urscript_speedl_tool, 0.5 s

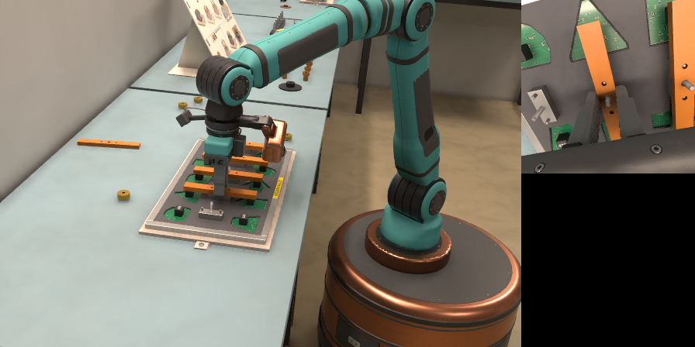R -46 600 1141, 0 100 0, 16 0 99, 19. Camera 647, 3 44 90, 100 -6 0

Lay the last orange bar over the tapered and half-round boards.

speedl(in_tool([0.001, 0.002, -0.009, 0.00, 0.00, 0.00]), a=5)
rq_move(171)
